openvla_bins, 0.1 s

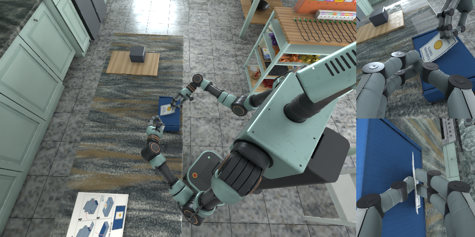R -30 -77 1053, -68 73 7, -51 -40 -76, 0, tips 0 -8 145, 12 5 146, -12 5 146. L -120 3 919, 3 -64 77, 90 35 25, 0, tips 0 5 145, 12 -3 146, -12 -3 146. Base. Camera 1910, 3 -45 -89

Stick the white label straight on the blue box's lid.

128 128 128 127 129 127 0 128 128 128 128 128 128 128 128 128 127 128 128 127 127 127 0 128 128 128 128 128 128 128 128 128 128 128 128
